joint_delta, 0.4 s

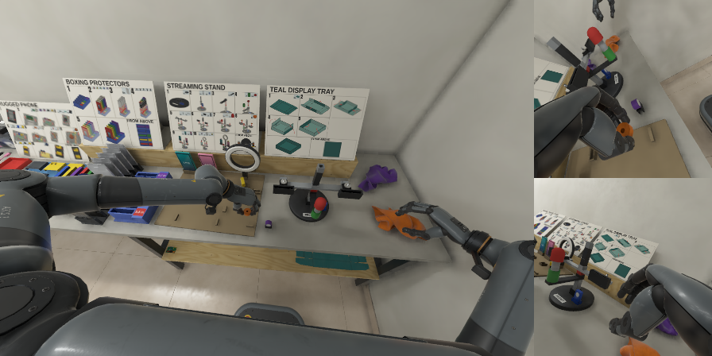R joints -11 14 41 113 84 -83 -42, 430 -404 182, 32 50 -81, 82 28 49, 36, tips 17 20 124, 26 73 125, 6 73 125, -15 73 121. L joints 51 69 -82 118 79 -31 -20, 461 119 94, 0 1 -100, -24 97 1, 20, tips 17 -27 123, 25 -64 124, 6 -65 124, -13 -41 58. Torso joints 757. Head 6 50. Camera 127 8 707, 64 7 -77, 10 -99 0

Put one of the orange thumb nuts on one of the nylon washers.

R501501500498500500500501t500500500i500500500m500500500r500500500 L594548551601552417589484t502480494i499509497m500511496r500499499
